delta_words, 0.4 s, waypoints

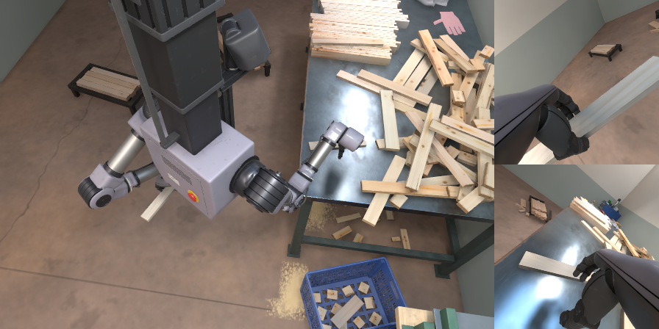R 387 1220 916, 0 100 0, 31 0 95, 63, tips 15 7 124, 24 86 125, 5 86 125, -14 87 122, -36 86 109. L -360 1360 822, 0 100 0, 84 0 -55, 34, tips 15 -22 124, 23 -71 125, 5 -71 125, -13 -71 121, -32 -66 109. Base. Camera 2119, -1 82 57, 100 2 0

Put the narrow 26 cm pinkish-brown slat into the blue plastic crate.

R right 10 down 12 away 72 ccw 17 open 1t500500500i500500500m500500500r500500500l500500500 L right 0 close 15t502472492i500516496m500508498r498503500l500500500 B500500500
